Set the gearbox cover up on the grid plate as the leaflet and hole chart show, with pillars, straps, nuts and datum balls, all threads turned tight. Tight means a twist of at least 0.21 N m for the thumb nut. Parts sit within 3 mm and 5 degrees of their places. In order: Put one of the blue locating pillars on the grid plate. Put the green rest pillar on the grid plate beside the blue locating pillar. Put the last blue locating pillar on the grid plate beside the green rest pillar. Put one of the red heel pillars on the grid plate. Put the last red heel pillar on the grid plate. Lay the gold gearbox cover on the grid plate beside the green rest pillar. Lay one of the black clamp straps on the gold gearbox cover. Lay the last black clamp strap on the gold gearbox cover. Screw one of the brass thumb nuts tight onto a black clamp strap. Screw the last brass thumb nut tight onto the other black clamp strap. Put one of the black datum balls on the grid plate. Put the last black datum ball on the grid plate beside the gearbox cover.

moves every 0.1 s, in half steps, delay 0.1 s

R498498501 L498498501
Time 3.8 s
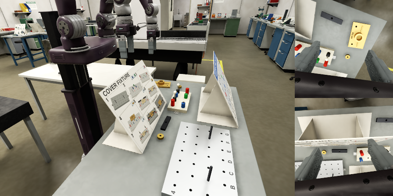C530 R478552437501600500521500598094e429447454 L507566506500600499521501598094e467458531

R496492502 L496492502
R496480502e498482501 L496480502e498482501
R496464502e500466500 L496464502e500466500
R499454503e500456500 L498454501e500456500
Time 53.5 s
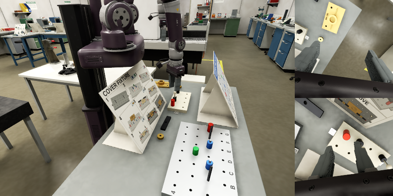C530 R534605445499600499456501590042e514479434 L527554542500600500499500600094e496438522

R493602506
R496590501
R498568499501502498500
R498542499e500542500 Le500498500
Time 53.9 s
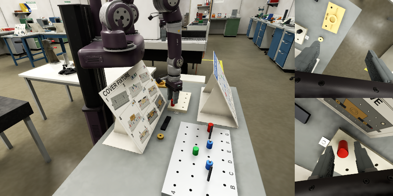C530 R533625446499600499457500590042e520498438 L527554542500600500499500600094e496438522

R498518499
hold
hold
hold
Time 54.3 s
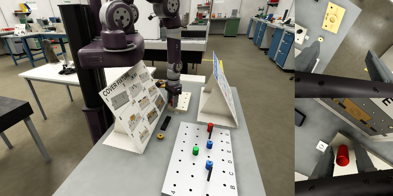C530 R533629446500600500457500590042e520503439 L527554542500600500499500600094e496438522

R500498498502500500460
R499498496500500500460
R499500496500500500462
R500496498
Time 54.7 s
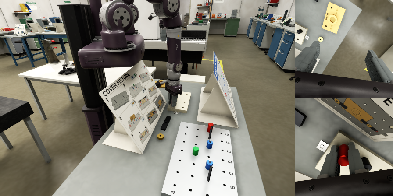C530 R533629446500600500457500590021e521503438 L527554542500600500499500600094e496438522

R498472499
R497444497
R497418486
R495406470
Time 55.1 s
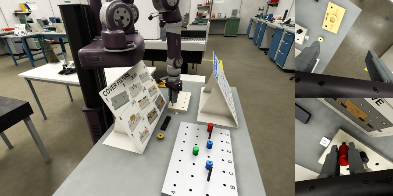C530 R533621445500600500457500590021e519497438 L527554542500600500499500600094e496438522

R492418442
R490442416
R489470398
R490492389e500490426
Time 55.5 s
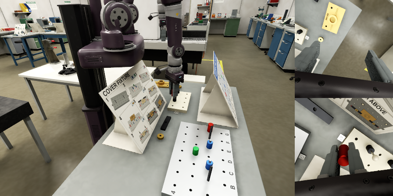C530 R532605432501600501457499590021e516481428 L527554542500600500499500600094e496438522

R489502387498500500500e499500420
R489504387e497502418
R489504387e492506417 Le500498500
R487506388e486508419
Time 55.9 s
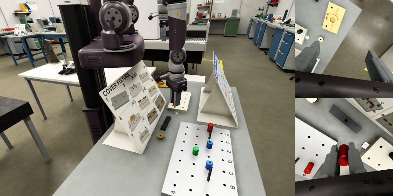C530 R531606408500600501457499590021e517480411 L527554542500600500499500600094e496438522

R489504387e481510420 Le498500499
R489504387e477510423 Le500498498
R489504387498500500500e478512427 Le502496500
R489504387e479514431 Le502496501
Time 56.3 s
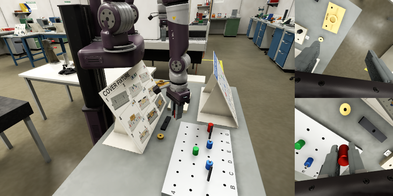C530 R529607385500600501457499590021e514482393 L527554542500600500499500600094e496438522

R493504386498500500500e480518435 Le502496501
R495506386
R499506387
R504508388
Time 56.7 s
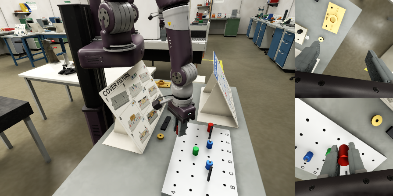C530 R528609361500600501457499590021e509486379 L527554542500600500499500600094e497438523

R510508388
R519510390
R532512393
R543516397
